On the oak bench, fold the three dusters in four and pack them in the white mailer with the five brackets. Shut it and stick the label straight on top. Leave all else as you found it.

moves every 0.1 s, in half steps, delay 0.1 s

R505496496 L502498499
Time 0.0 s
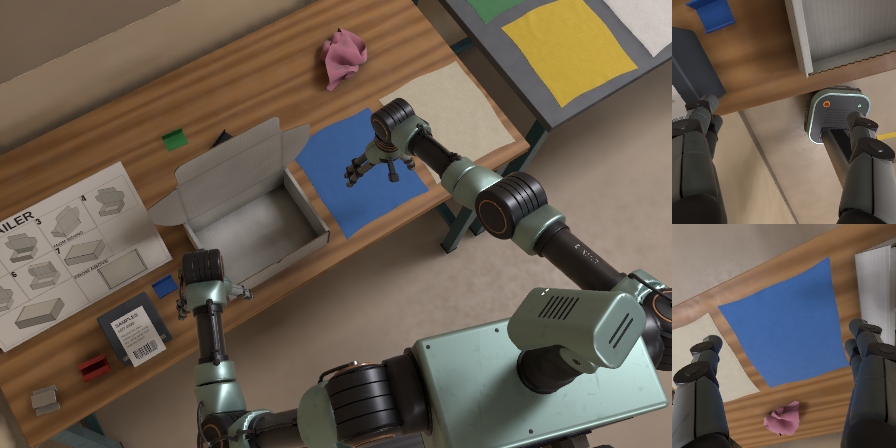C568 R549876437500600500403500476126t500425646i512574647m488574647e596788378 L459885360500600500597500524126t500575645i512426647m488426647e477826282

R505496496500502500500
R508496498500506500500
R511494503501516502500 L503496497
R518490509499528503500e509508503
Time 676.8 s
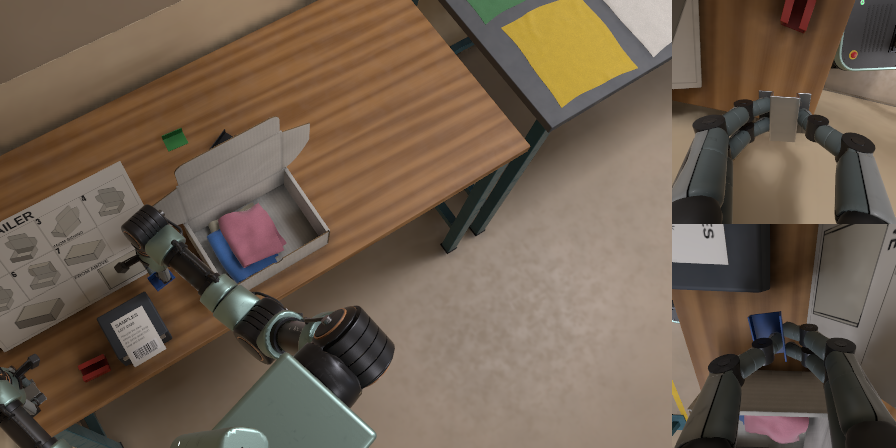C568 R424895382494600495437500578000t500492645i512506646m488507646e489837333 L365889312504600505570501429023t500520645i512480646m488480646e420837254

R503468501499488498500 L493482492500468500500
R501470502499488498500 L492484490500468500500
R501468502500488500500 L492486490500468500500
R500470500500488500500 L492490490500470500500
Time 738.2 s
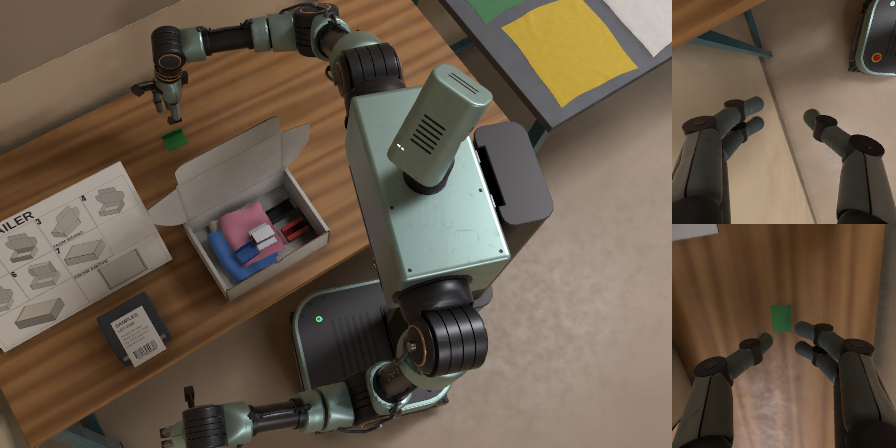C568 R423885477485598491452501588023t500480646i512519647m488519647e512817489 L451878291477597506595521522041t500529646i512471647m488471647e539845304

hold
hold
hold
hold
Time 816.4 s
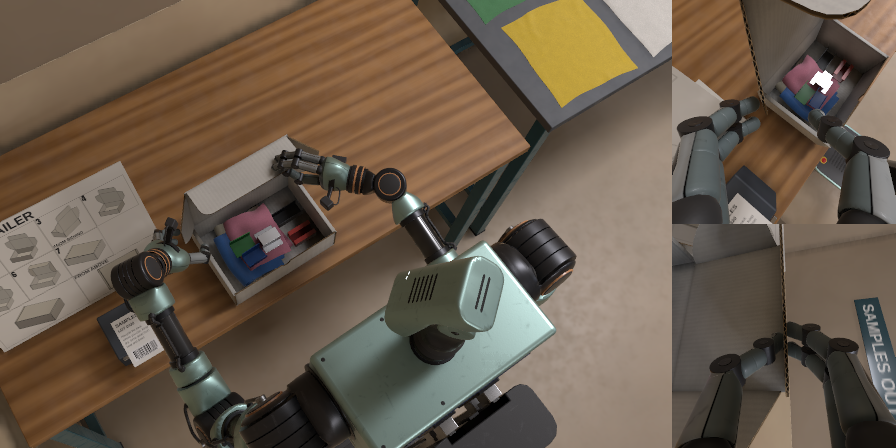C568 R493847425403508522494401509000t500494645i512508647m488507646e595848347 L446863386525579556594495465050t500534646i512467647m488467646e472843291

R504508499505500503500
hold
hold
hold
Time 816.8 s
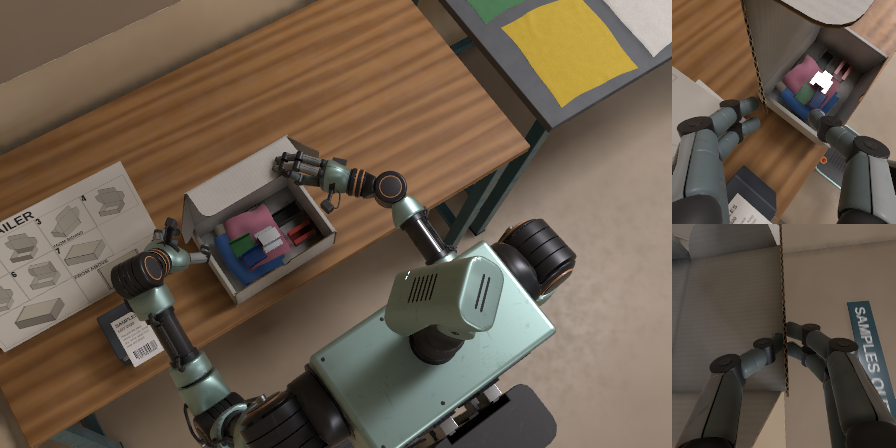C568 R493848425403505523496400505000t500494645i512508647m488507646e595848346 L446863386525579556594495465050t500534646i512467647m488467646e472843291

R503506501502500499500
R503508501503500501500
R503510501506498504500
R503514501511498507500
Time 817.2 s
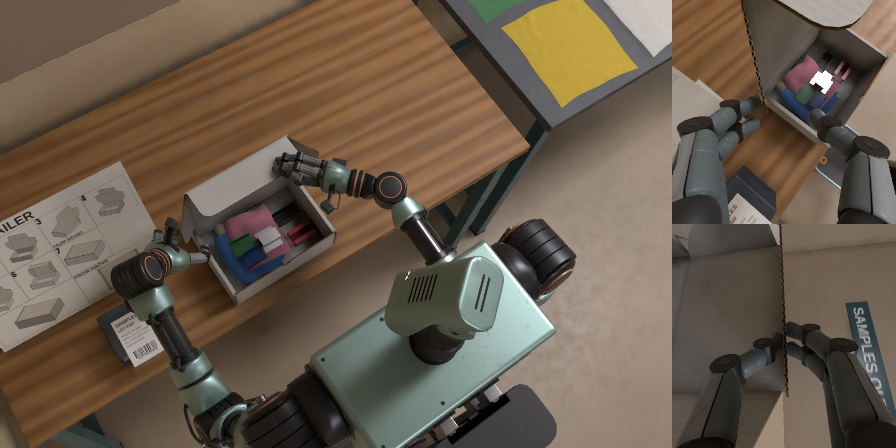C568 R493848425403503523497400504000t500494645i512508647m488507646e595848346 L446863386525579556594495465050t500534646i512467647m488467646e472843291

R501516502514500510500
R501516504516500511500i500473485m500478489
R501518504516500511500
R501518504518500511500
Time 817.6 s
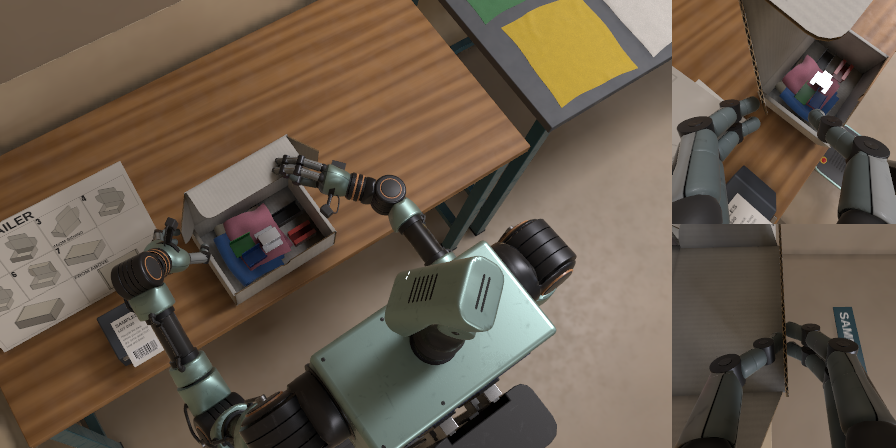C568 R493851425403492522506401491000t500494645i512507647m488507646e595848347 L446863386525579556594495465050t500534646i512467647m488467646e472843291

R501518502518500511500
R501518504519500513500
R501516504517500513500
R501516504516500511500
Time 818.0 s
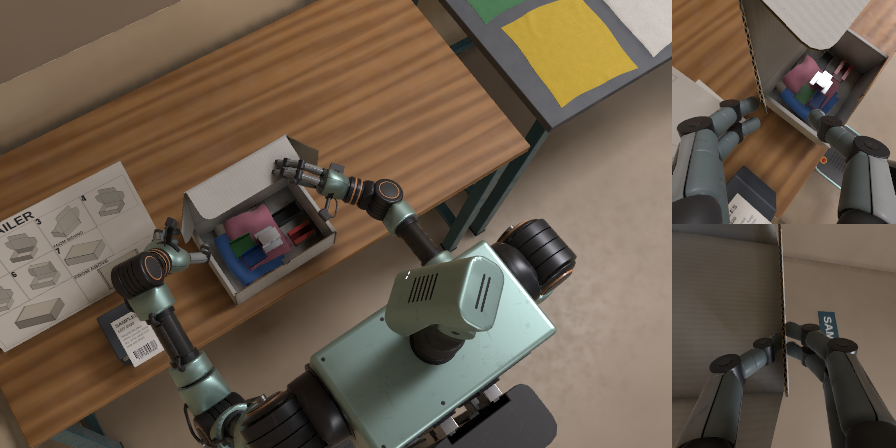C568 R493853426404481520514403479000t500494645i512507647m488507646e594848349 L446863387525579556594495465050t500534646i512467647m488467646e472843291

R501516504518500511500
R501516504519500513500
R499516504516500511500
R500516506516500511500
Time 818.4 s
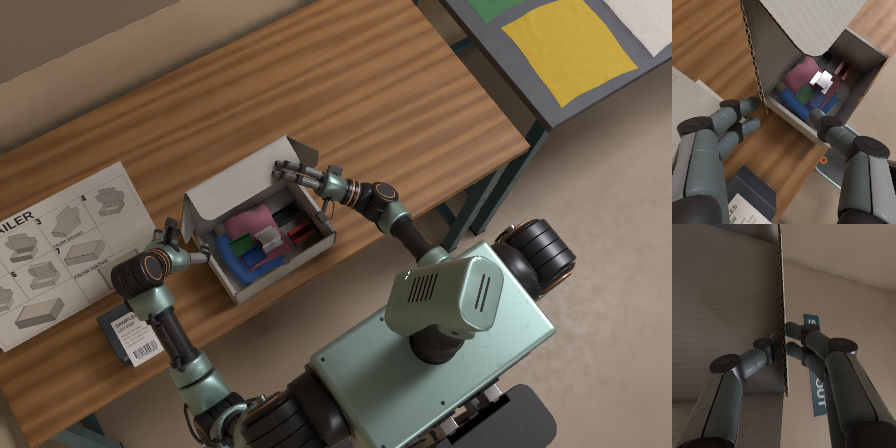C568 R492856426406469517524409466000t500494645i512507647m488507646e590847355 L446863386525579556594495465050t500534646i512467647m488467646e472843291

R500516506518500511500
R500516506519500513500
R498514507516500511500
R500512506513500508500
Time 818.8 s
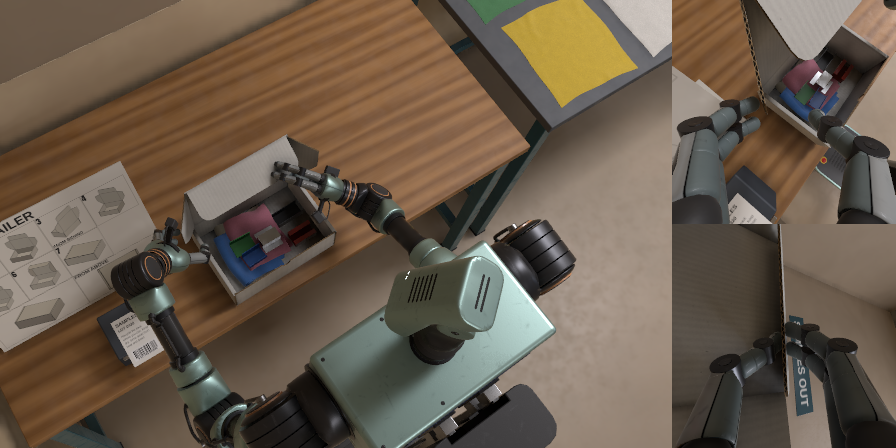C568 R492858427409460512531416455000t500493645i512507647m488507646e586846360 L446863386525579556594495465050t500534646i512467647m488467646e472843291

R501510504511500507500
R501508504508500504500
hold
hold
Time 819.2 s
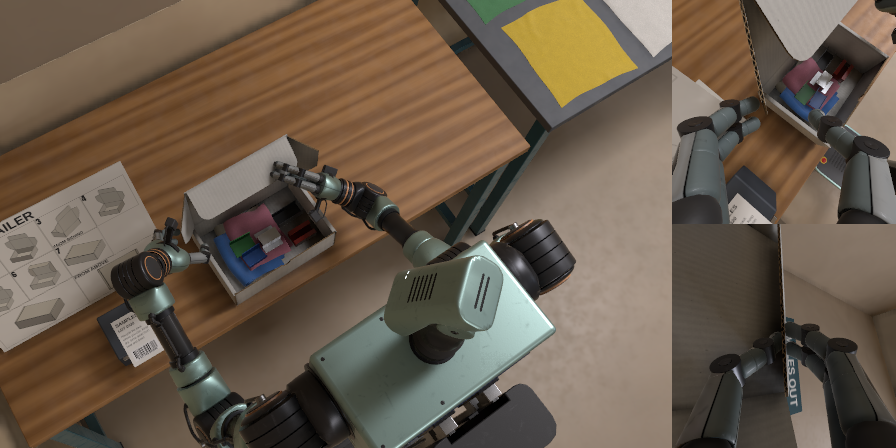C568 R491859428411454509535421450000t500493645i512507647m488507646e582844366 L446863387525579556594495465050t500534646i512467647m488467646e472843291

R504504499500500500500
hold
hold
R504502501497500497500
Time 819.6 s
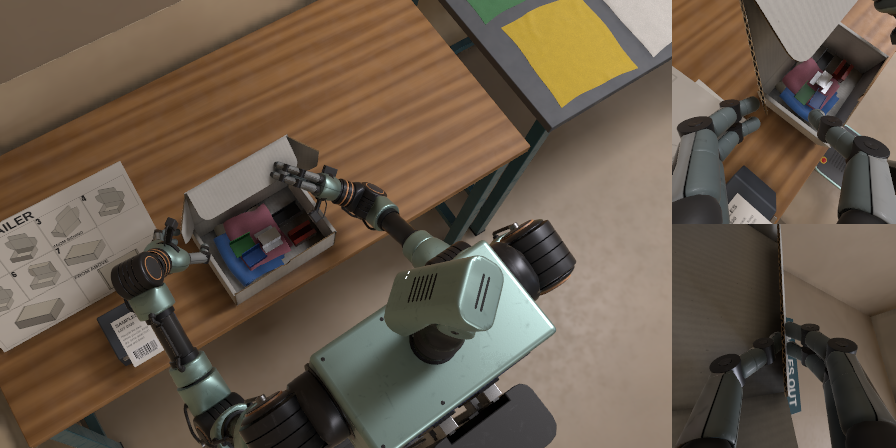C568 R491859428412454509536422449000t500493645i512507647m488507646e582844367 L446863386525579556594495465050t500534646i512467647m488467646e472843291

R504498499494500494500m500477488
R505496496488500489500
R507492496481500487500
R508488493476500485500
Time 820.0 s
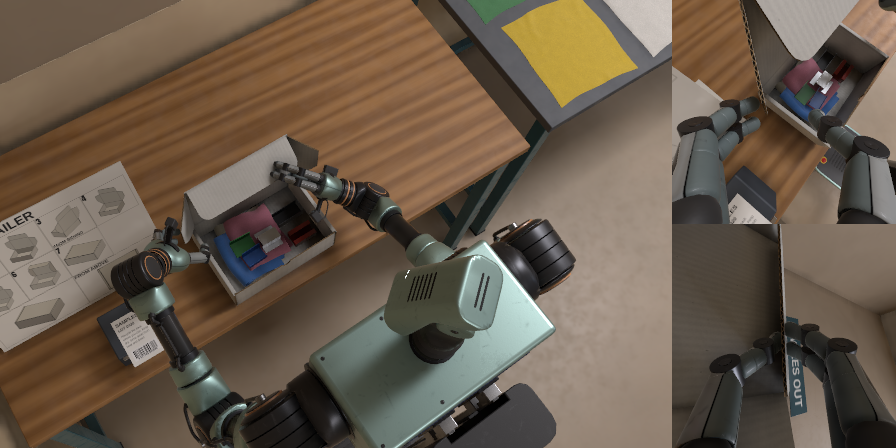C568 R491858427410459511532417454000t500493645i512507647m488507646e584845364 L446863387525579556594495465050t500534646i512467647m488467646e472843291

R508486493475500481500
R508484493472500480500
R508484493473502482500
R507484496473502482500
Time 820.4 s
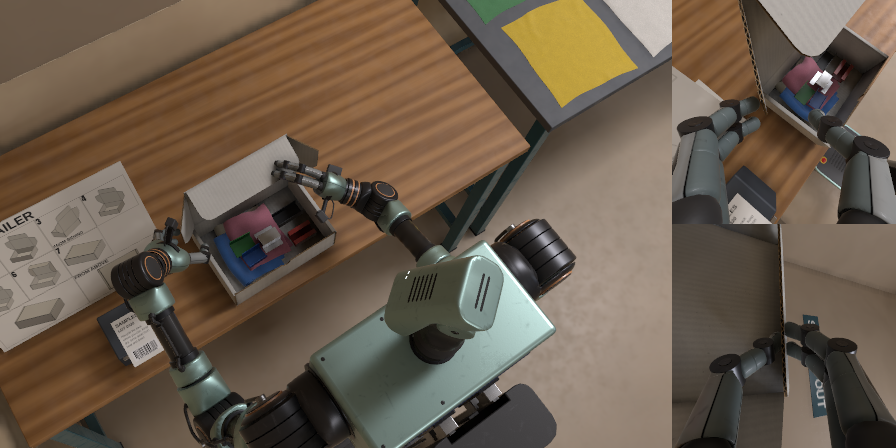C568 R492855426405475518519406472000t500493645i512507647m488507646e592848352 L446863386525579556594495465050t500534646i512467647m488467646e472843291

R507482496473500482500
R507482496473500482500
R505482496473500482500
R504482499475500481500
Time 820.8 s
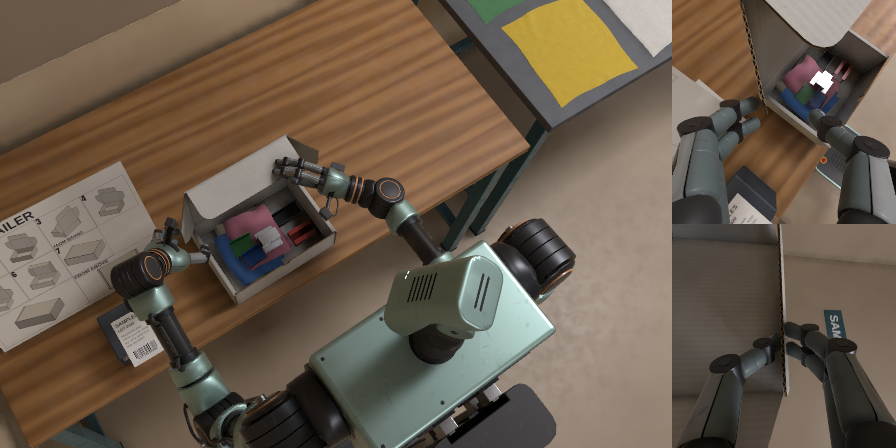C568 R493852425403489522508401488000t500493645i512506647m488507646e595848348 L446863387525579556594495465050t500534646i512467647m488467646e472843291

R504480501475500481500
R504482501473500482500
R503482501473500482500
R503482501475500483500
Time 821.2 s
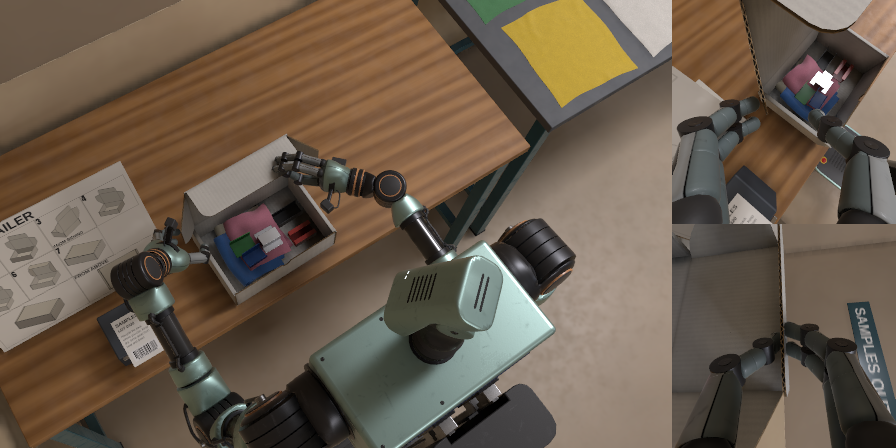C568 R493848425403509522493401510000t500493645i512506646m488507646e595848347 L445863387525579556594495465050t500534646i512467647m488467646e472843291

R503484501480500485500
R504488501486500490500
R504492499492498494500
R502496499495498497500
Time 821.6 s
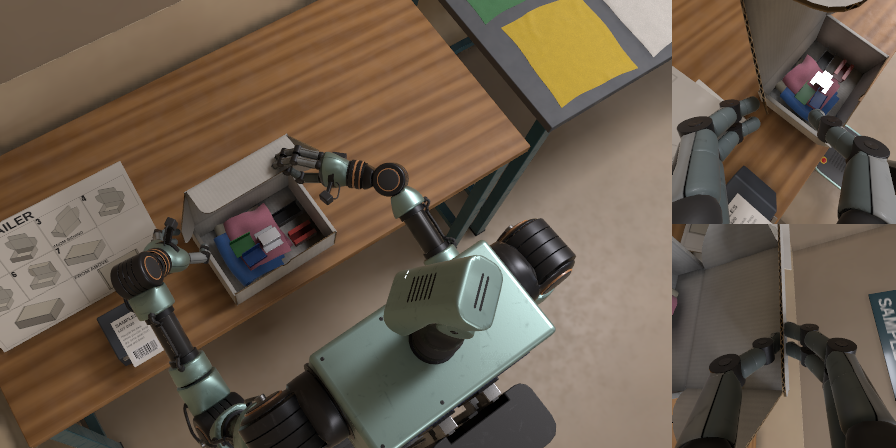C568 R493846425404519521485403520000t500493645i512506646m488507646e594848349 L445863387525579556594495465050t500534646i512467647m488467646e472843291

hold
R502500499500500500500
hold
Rt500518491i500481490m500483492
Rt500506497i500493497m500494497
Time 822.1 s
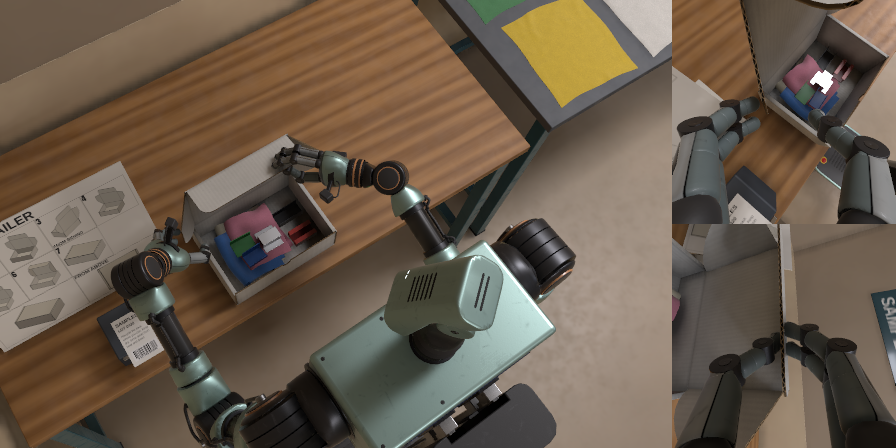C568 R493846426404519521485403521000t500493645i512506646m488507646e594848349 L446863387525579556594495465050t500534646i512467647m488467646e472843291

Rt500499500i500501500m500501500
Rt500498500i500502500m500502500
Rt500497500i500503500m500503500
Rt500496500i500503500m500503500
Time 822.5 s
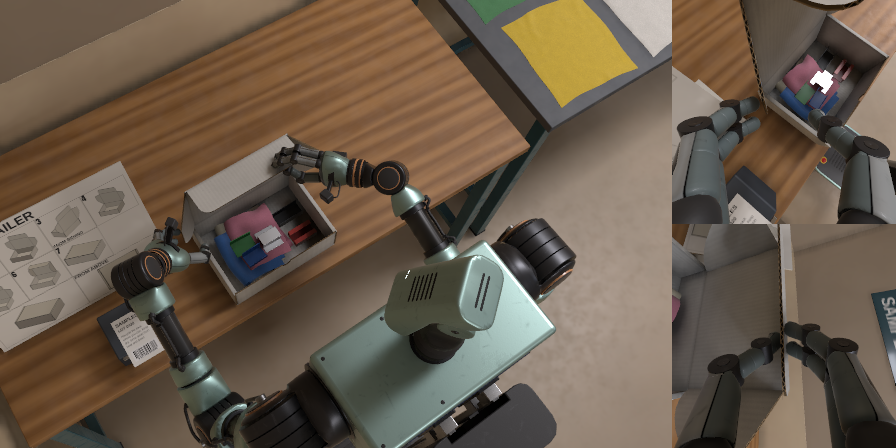C568 R493846426404519521485403521001t500491646i512509647m488509647e594848349 L446863387525579556594495465050t500534646i512467647m488467646e472843291

Rt500488500i500513500m500512500
Rt500485500i500515500m500515500
Rm500512500
hold
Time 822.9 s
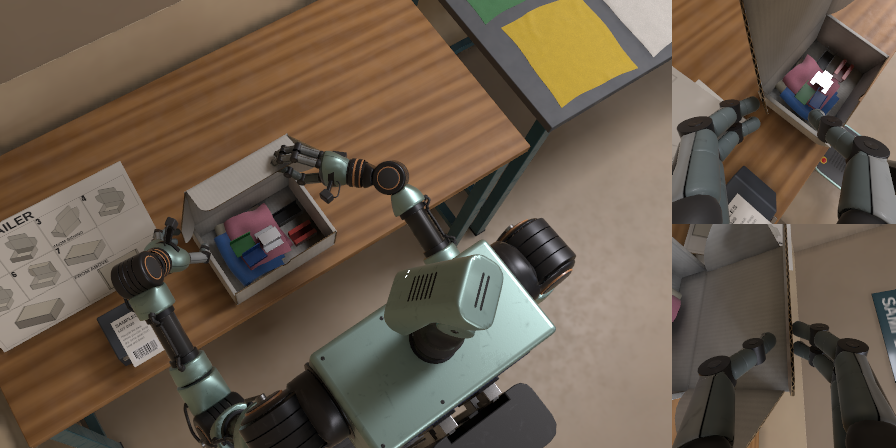C568 R493846426404519520485403521021t500480646i512518647m488518647e594848349 L446863387525579556594495465050t500534646i512467647m488467646e472843291

hold
hold
hold
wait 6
R506496498
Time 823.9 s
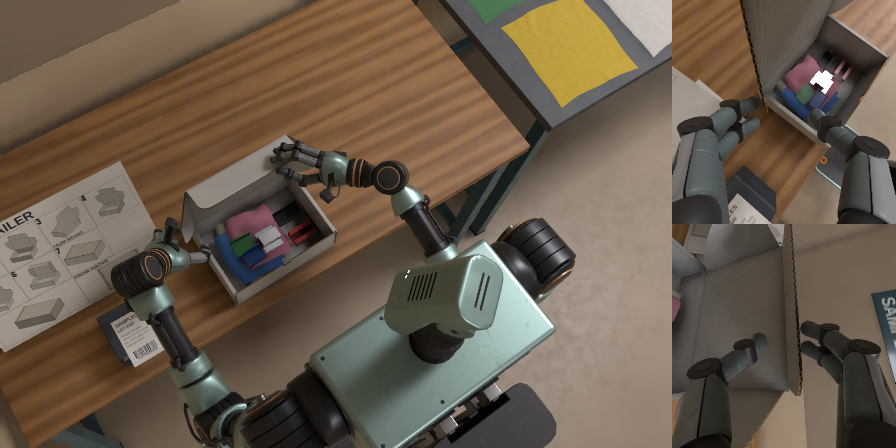C568 R493846426404519520485403521034t500474646i512525647m488525647e594848349 L446863387525579556594495465050t500534646i512467647m488467646e472843291

R511496496
R519496494
R525494494
R531490492
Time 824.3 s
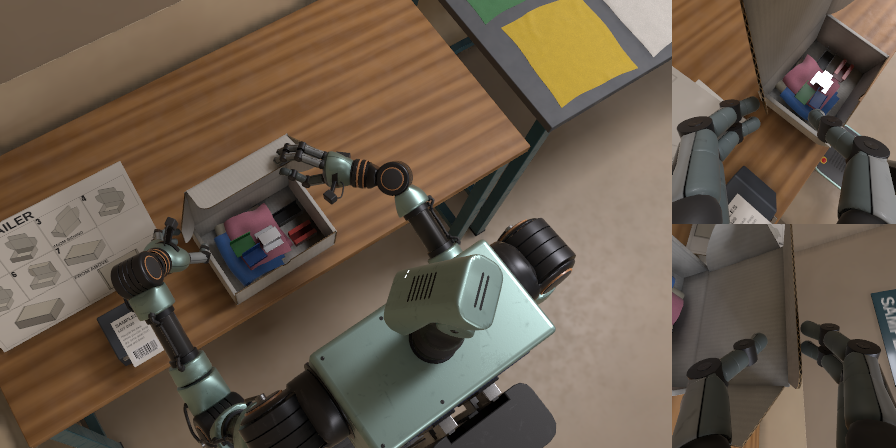C568 R496846425404519520485403521034t500474646i512525647m488525647e596848349 L446863387525579556594495465050t500534646i512467647m488467646e472843291

R537490490
R535492493
R530494494
R522494495
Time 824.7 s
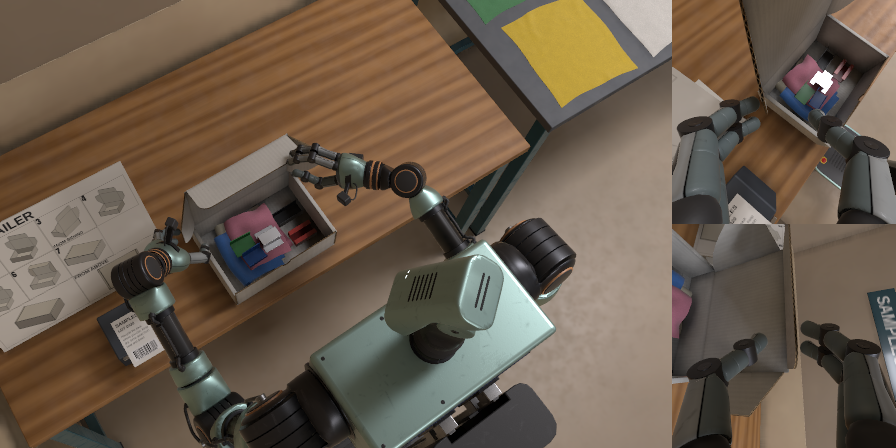C568 R502844424404519520485403521034t500474646i512525647m488525647e604847349 L446863387525579556594495465050t500534646i512467647m488467646e472843291

R513496496
hold
hold
R501498497
hold
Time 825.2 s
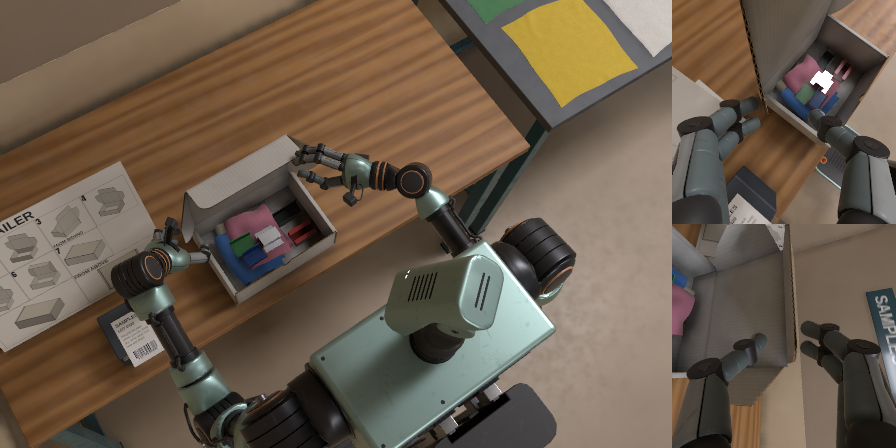C568 R505844423404519520485403521034t500474646i512525647m488525647e609847349 L446863387525579556594495465050t500534646i512467647m488467646e472843291

Rt500501500i500498500m500499500 Lt500496500i500504500m500503501
R506498500497500499500t500505499i500495499m500496499 Lt500495500i500505500m500510501
R513498500494500496500t500501500i500498500m500499500 L499498498503502501500t500495500i500505500
R524498503487502494500t500501500m500499500 L497498499503506503500t500495500i500505500m500505500
R533500504482504491500i500501500 L497496499503508503500t500495500i500505500m500503500
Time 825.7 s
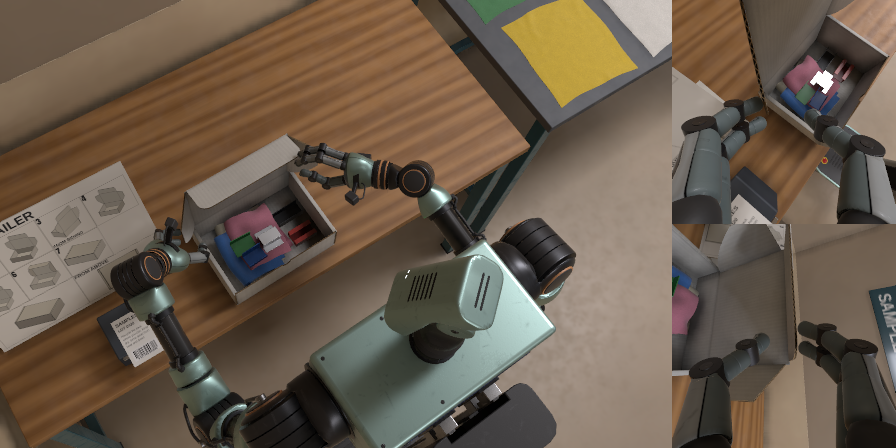C568 R506844423404522520483404524030t500476645i512522647m488523646e610847350 L445863387525578557593496464039t500530646i512471647m488475647e472843291

R540500508477504489500 L497494499503510503500t500499500i500501500
R542502512474506485500 L496496499506512504500t500494498i500505498m500507498
R538502513474506483500 L494496500506512504500t500485495i500512497m500512496
R534504514474506483500 L493496498506512504500t500482494i500514496m500514495
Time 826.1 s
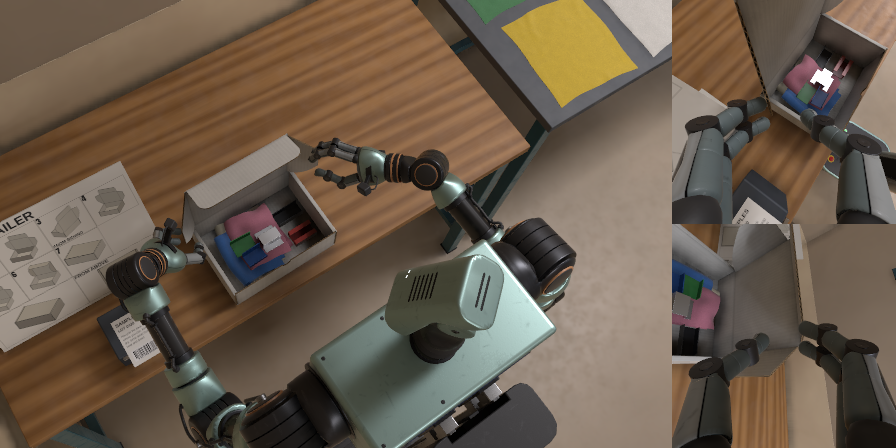C568 R515845426408536518475413543030t500476645i512523647m488523647e622843359 L444862387528577557590500456025t500521644i512477645m488482645e469842290

R530506515474504485500 L493498498506512504500t500489496i500510497m500510497
R526508517472504486500 L493498498506512504500t500510504i500494502m500491503
R521510520472506486500 L493498498506512504500i500490504
R517510526474506485500 L492498496506512504500i500491503
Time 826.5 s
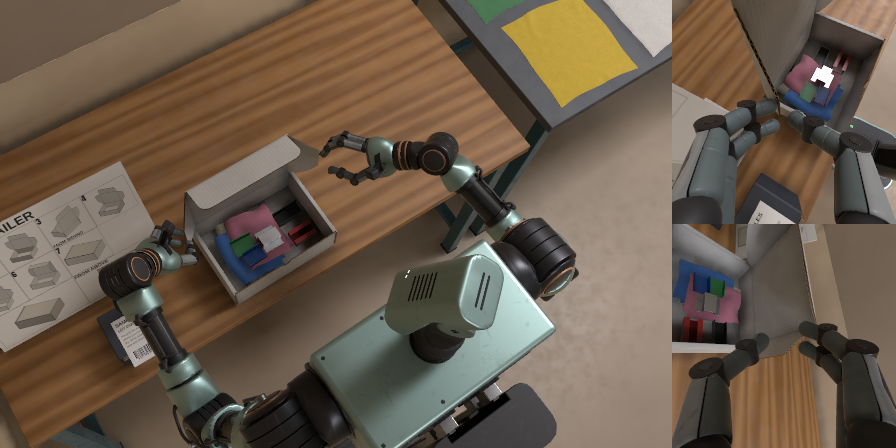C568 R520847429413547514469425558030t500476645i512523647m488523647e627839366 L443862387530576558586505449016t500516643i512482645m488485645e468841290

R513512532474504485500 L491500497506510504500i500497501
R509516535474504483500 L489500497506512504500
R506520536472506484500 L491500497506512504500
R502520533474506483500 L491500497506512504500
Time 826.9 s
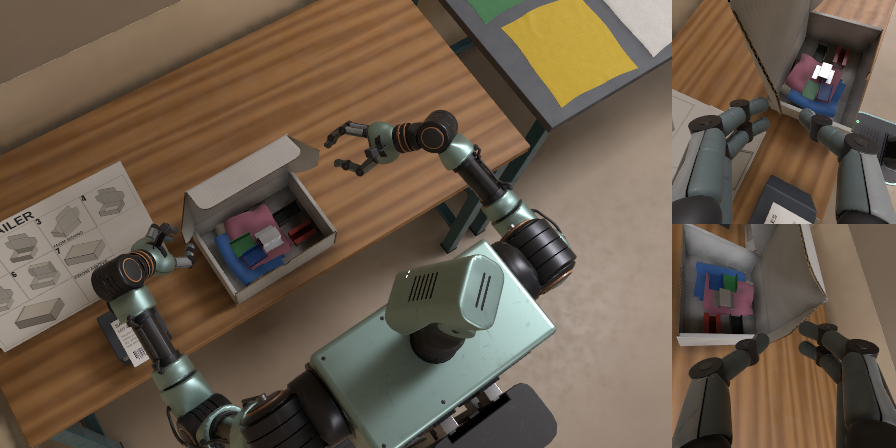C568 R523850436419558506464441572030t500476645i512523647m488523647e624838375 L441862387533575558581509442030t500524646i512476647m488478647e465840290

R502520531474504483500 L492500496506512504500
R498522526474504485500 L492498496506512506500
R494524519474506485500 L494498496506512504500
R489524510474506485500 L497498497506510504500
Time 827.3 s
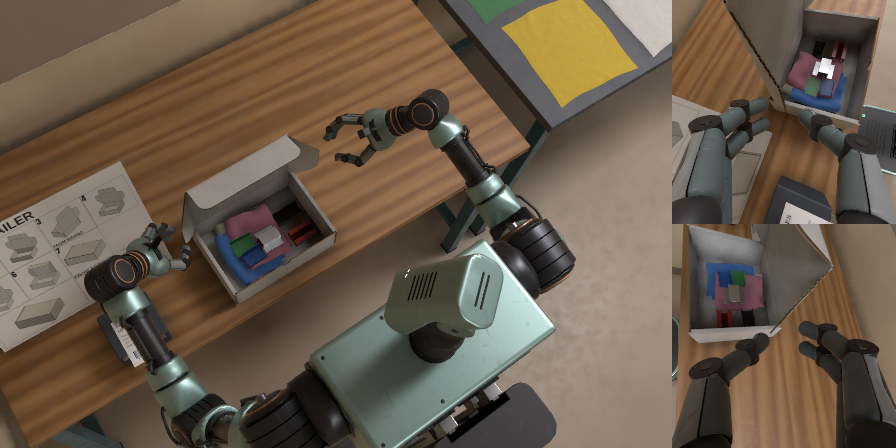C568 R523856443427568495461464585030t500476645i512523647m488523647e612837384 L439862386535573558575515435030t500524646i512476647m488478647e462839289

R481524500476504485500 L503498501503508503500
R477524493479504488500 L508498504
R480516492487504492500 L508498504
R489510491492502494500 L509498501
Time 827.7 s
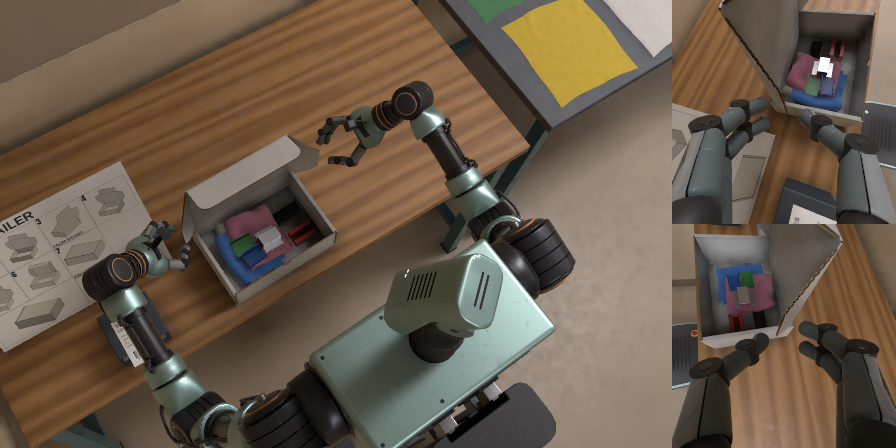C568 R518862442432572487461480590030t500476645i512523647m488523647e601838386 L439862387536573558572517433030t500524646i512476647m488478647e463839290

hold
R499500496497500499500
hold
hold
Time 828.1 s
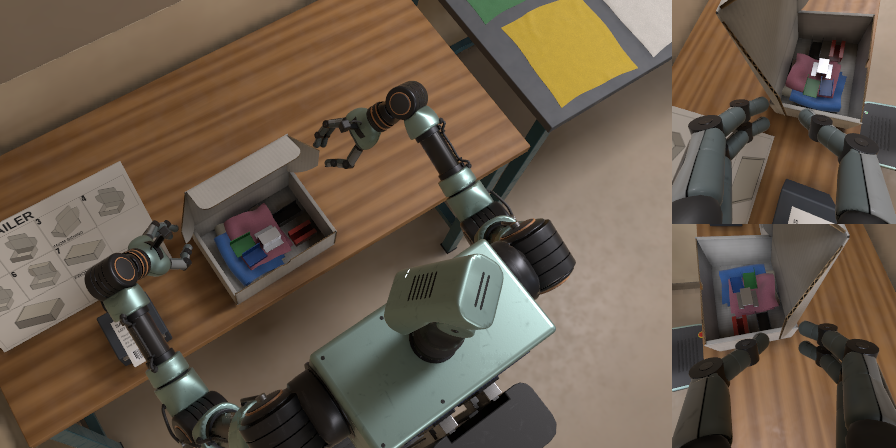C568 R518862442433573485461483591030t500476645i512523647m488523647e600838386 L440862387536573558572517433030t500524646i512476647m488478647e463839290

R501498497 L502500499
R501498496 L504498499
R501498491 L508498498501502502500
R501498489502498499500 L511498496
